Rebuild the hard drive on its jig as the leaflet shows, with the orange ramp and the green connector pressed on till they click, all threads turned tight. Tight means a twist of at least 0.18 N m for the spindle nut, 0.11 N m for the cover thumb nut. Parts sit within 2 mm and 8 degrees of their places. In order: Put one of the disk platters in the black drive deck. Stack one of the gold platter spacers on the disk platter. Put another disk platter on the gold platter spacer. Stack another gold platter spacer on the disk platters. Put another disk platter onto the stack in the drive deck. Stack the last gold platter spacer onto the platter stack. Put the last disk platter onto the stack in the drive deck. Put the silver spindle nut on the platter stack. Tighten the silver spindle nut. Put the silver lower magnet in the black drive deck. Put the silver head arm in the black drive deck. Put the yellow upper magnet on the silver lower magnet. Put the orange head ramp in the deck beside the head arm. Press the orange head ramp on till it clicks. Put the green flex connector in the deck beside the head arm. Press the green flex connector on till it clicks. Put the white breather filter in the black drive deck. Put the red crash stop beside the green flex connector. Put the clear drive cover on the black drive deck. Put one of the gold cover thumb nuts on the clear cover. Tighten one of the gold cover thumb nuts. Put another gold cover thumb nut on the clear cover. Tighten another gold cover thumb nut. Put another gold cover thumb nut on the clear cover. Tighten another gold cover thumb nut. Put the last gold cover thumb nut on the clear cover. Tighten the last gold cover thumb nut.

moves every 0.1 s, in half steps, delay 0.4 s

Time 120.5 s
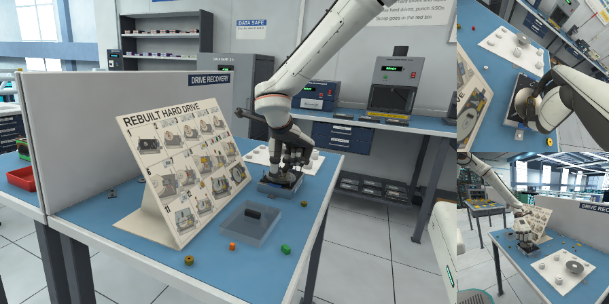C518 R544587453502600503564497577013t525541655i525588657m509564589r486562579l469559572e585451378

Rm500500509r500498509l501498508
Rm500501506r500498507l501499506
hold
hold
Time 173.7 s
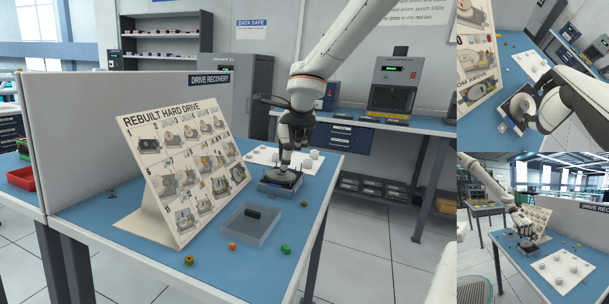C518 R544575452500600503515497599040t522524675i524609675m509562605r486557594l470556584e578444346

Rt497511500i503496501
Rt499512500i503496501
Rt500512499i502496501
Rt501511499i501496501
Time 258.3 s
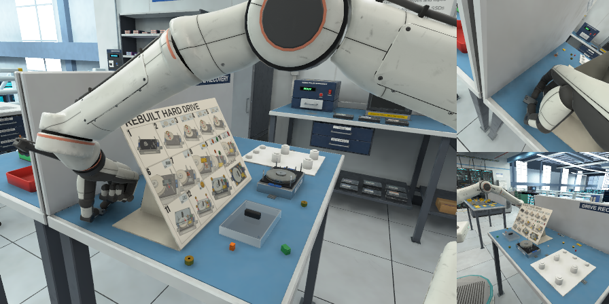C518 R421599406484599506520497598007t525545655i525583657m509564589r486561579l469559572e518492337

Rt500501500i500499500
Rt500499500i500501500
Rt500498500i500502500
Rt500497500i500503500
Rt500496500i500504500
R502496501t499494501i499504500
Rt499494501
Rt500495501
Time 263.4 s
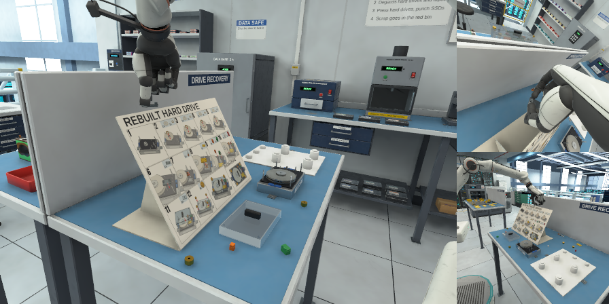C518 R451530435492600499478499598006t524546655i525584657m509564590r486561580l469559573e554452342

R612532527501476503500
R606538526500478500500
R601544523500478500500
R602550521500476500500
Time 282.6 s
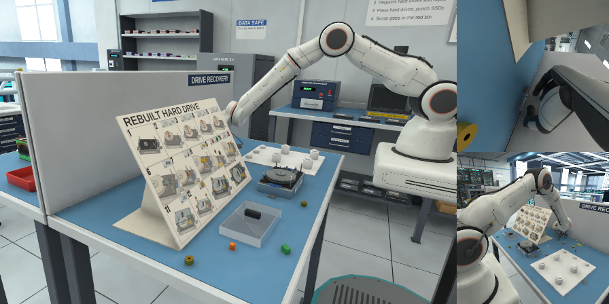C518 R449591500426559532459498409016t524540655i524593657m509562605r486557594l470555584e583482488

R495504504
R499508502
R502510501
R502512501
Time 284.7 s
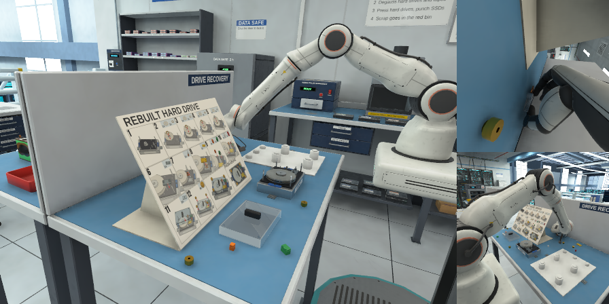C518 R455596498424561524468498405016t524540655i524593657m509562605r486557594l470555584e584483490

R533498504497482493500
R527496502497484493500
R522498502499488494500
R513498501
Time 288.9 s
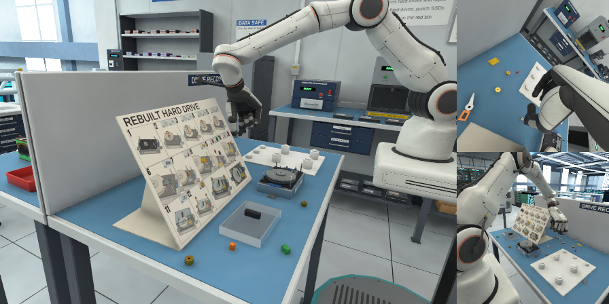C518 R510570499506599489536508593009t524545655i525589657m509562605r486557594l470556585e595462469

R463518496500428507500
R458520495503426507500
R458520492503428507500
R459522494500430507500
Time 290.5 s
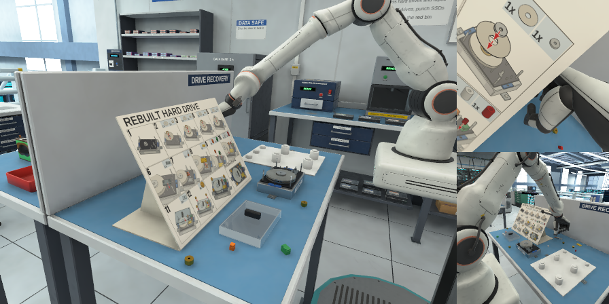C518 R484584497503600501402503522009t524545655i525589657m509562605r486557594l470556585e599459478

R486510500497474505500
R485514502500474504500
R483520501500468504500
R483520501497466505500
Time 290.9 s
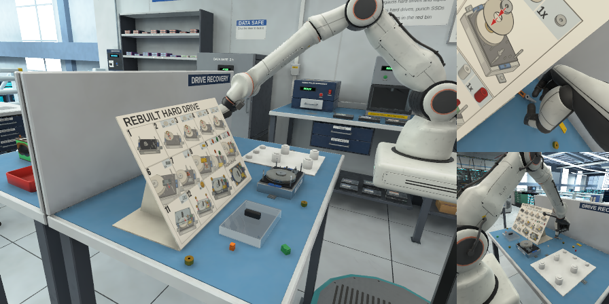C518 R481587497502600501400502503009t524545655i525589657m509562605r486557594l470556585e596462481

R489510503495480504500
hold
hold
hold
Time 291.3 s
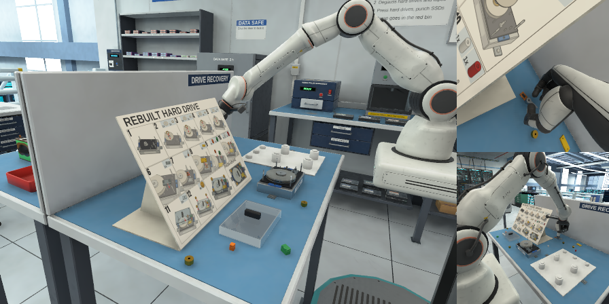C518 R476591497499600501403499477009t524545655i525589657m509562605r486557594l470556585e591470486

hold
R501510498500494500500
R499520497500488500500
R499522497
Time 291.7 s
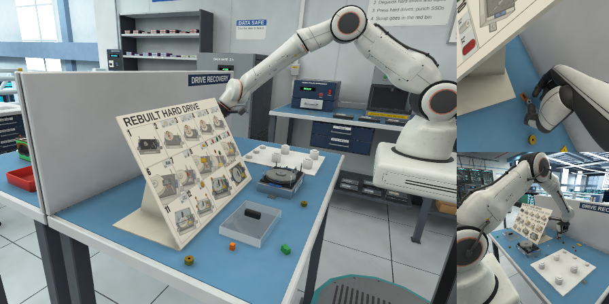C518 R475592497497600499404497472009t524545655i525589657m509562605r486557594l470556585e590471487

R500512500
R503504499500500500500
hold
hold
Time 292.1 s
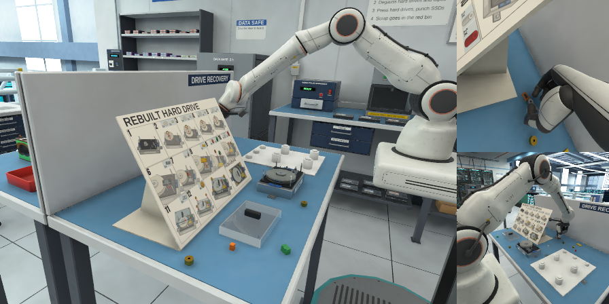C518 R475595497498600499405497468009t524545655i525589657m509562605r486557594l470556585e589473488

hold
hold
Rt500505500i500495500
hold
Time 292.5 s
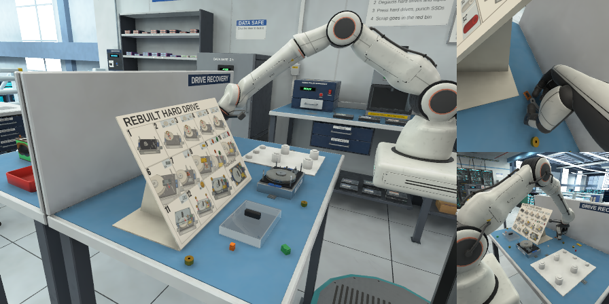C518 R475597496498600499406498467009t524545655i525589657m509562605r486557594l470556585e588475488

Rt500505500i501495500
Rt500503500i501494500
hold
Rt500499499i500498498
R502498501t500502498i500497497m500500498r500500497l501500498
Rt500504498i500496498m500500496r500500496l501500496
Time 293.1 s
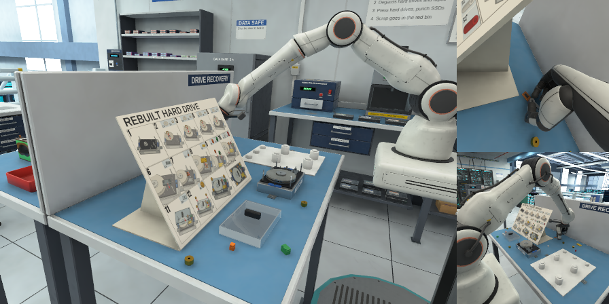C518 R475597496498600499406498467002t524550655i526584657m509562605r486557594l470556585e588475488

R502494501m500500496
R504486500t501505499m500500496r500501497l500501497
R509480501500498500500t501506498i501495498m500500496r500501497l500501497
R518478502499494502500i501494497m500500496r500501497
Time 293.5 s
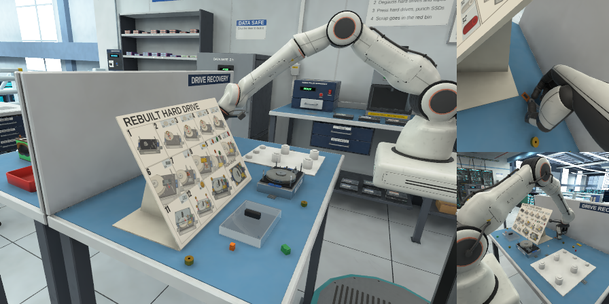C518 R475597496498600499406498467001t524549654i526581656m509562603r486557592l470556583e588475488

R531480503499488502500t501507497i501493497m500500497r500501497l500501497
R545480504498482503500
R561476505496476502500t501508496i501492496m500501497r500501497l500501498
R580474507494470501500
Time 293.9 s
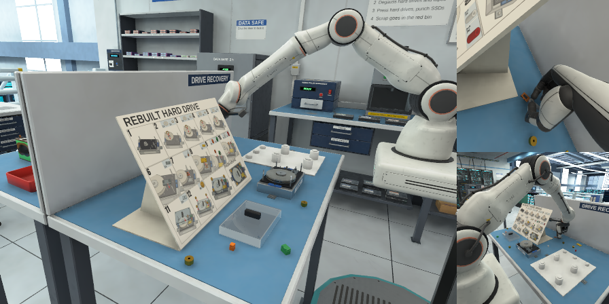C518 R476594497498600499406497466000t524550655i526581657m509562599r486558588l470557579e589473488

R598470505493462503500t502510496i502491496m500501497r499501497l501500498
R613468500493454503500
R618468491494448501500t502511495i502490495m500500498r500501498l500501498
R617470478495446497500
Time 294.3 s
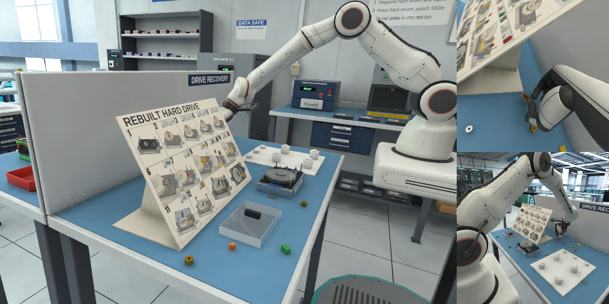C518 R486589497495600497412495452001t524550655i526581657m509563595r486559585l469558577e594468490

R613472462496446495500t502512495i502489494m500500498r500502498l500501498
R606474446500446493500
R603476432503446492500t502512494i502488493m500501498r499501498
R598480422504446493500
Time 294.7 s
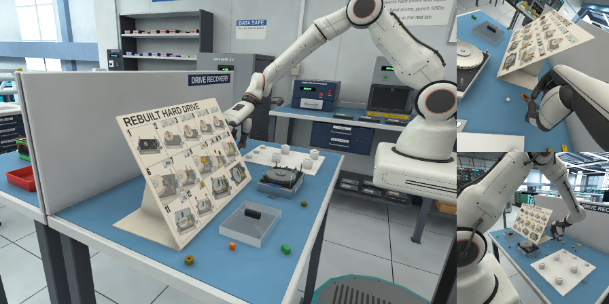C518 R510582496493599492434490425001t524550655i526581658m509563592r486559582l469558575e604459493

R589486421506448494500
R579494426505454496500
R565504437503462495500
R549512455502474497500
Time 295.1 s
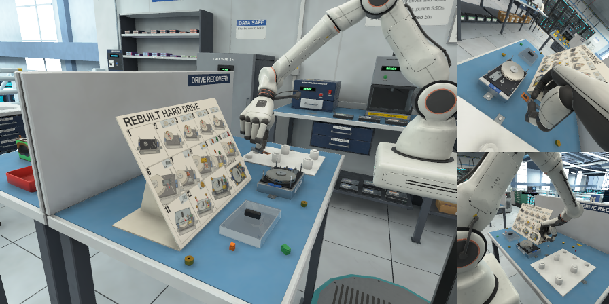C518 R533577484497600492468492405001t524550655i526581658m509564590r486561580l469559573e612451489

R531522472502484497500
R515528488
R504524498
R502510501
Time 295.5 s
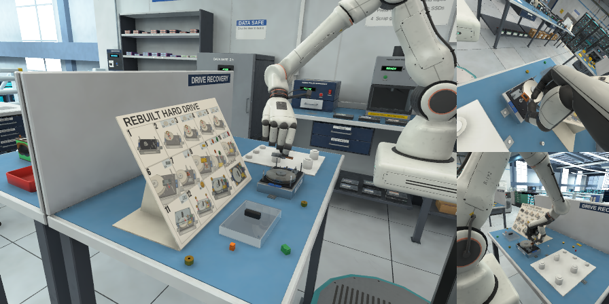C518 R548577470499600497499497400001t524550655i526581658m509564590r485561580l469559573e618446481

hold
R503498499
hold
hold
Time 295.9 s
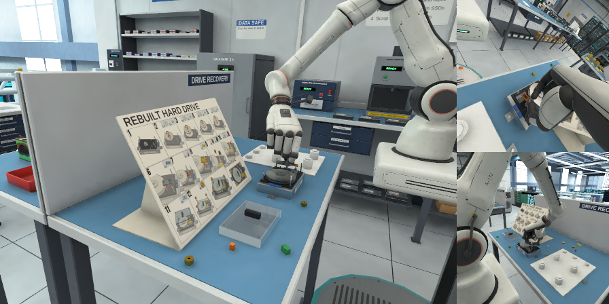C518 R551582468501600497503497400001t524550655i526581658m509564590r485561580l469559573e615447480

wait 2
R502496501496510500500
R499494502490520496500
R500494504492524495500
R500494504492524495500
R502496501495516497500
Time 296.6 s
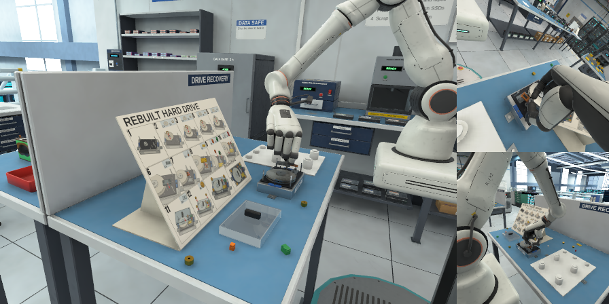C518 R551582468501600497503497400001t524550655i526581658m509564590r485561580l469559573e615447480

hold
hold
hold
hold
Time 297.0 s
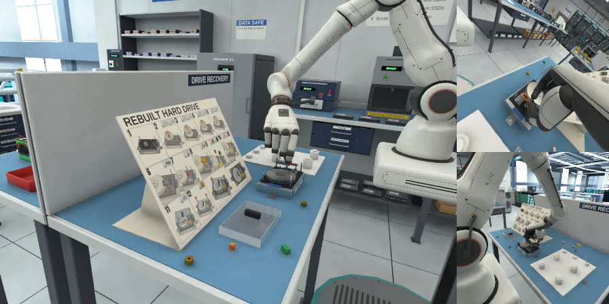C518 R550581468504599490485491402001t524550655i526581658m509564590r485561580l469559573e616447482

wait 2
R502500501497496501500
R502504501496494500500
R502508501
R503506499
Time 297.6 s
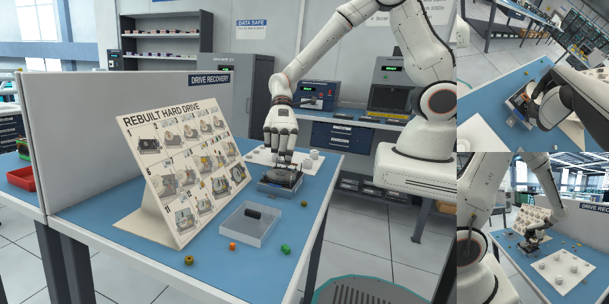C518 R550581468504599490484491402001t524550655i526581658m509564590r485561580l469559573e616447482

R503506499
R503506499
R502506501
R502506501
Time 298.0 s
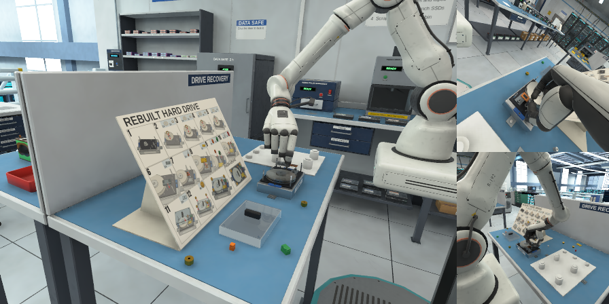C518 R550582468505599488487489401001t524550655i526581658m509564590r485561580l469559573e614448483

R503506499
R503506499
R503508499
R502508501
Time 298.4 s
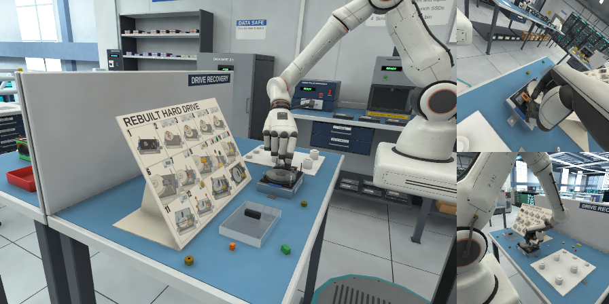C518 R550584468505599488487489401001t524550655i526581658m509564590r485561580l469559573e613449483

hold
hold
hold
R503498499
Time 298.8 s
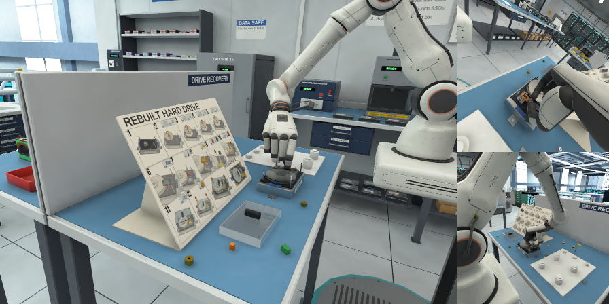C518 R550586468505599488487489401001t524550655i526581658m509564590r485561580l469559573e612450484

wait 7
Rt501506497i501494497
R501498498t501500500i500499500
Rt500499500i500501500
Rt500498500i500502500
Rt500497500i500503500
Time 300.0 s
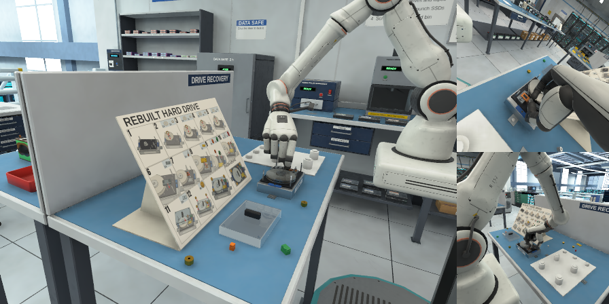C518 R550586468505599488487489401001t524550655i526581658m509564590r485561580l469559573e612450484

Rt500495500i499506500m500499503r500499502l500499502
Rt500491500i499510499m500499508l501497504
Rt499487500i498514499m499499508r500497509l501499503
Ri499511499m499500509r500499506l501498507
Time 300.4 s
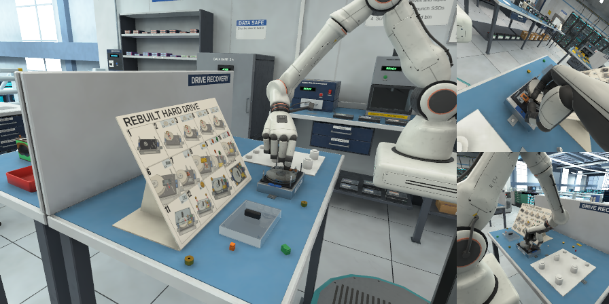C518 R550586467505599488487489401002t525549655i526582658m509564590r485561580l469559573e612450484

Rm500499507r500499504l501499506
Rm500499506r500500503l500500504
Rr500500503l501500503
Rm500500502r500500503
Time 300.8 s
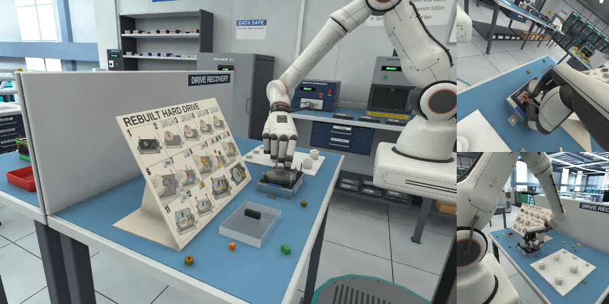C518 R550586467505599488487489401016t524540655i524592657m509563597r485559584l469557576e612450484

Rr500500503
Rl501500501
Rr500499502
R504492500l500500501
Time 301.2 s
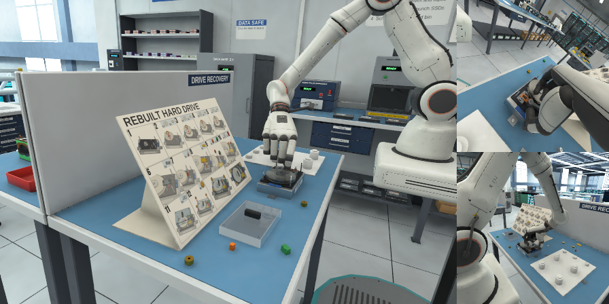C518 R550586467505599488487489401025t523534655i524599656m509562605r486558590l469556582e612450484

R504482500
R502472501
R501464503
R489466514501502503500
R472474534503506507500
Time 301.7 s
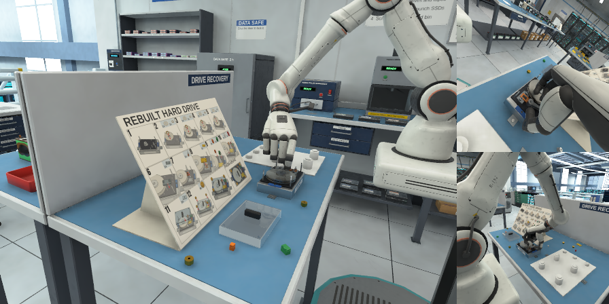C518 R550585467505599488487489401025t524534655i524599656m509562605r486557594l470556584e613449483

R456486555505510510500
R444496567505512515500
R438502572507514516500
R436506576508514517500
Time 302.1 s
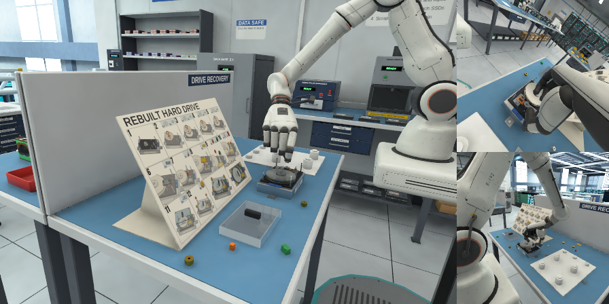C518 R548579470503599489486489402025t524534655i524599656m509562605r486557594l469556585e616447483

R436510576508514517500
R438512577508516517500
R438514572510516518500
R437516574512516519500
